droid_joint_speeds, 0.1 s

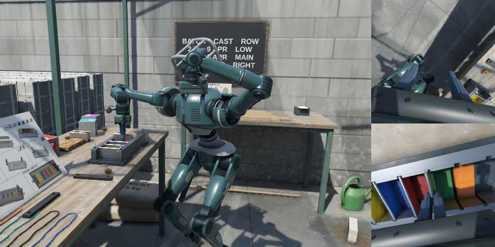R joints 107 55 -100 117 -79 90 119, 396 -218 83, 0 0 -100, -84 -54 0, 5. L joints 136 52 -104 97 -59 109 -81, 401 267 277, 0 0 -100, 79 -62 0, 64. Torso joints 258. Base. Camera 1289 1005 475, -74 -64 -21, -66 75 2

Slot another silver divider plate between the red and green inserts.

[-0.06, 0.01, -0.03, 0.02, -0.06, -0.05, 0.01, 1.00, 0.00, 0.00, 0.00, 0.00, 0.00, 0.00, 0.00, 0.42, 0.000, 0.000, 0.000, 0.00]
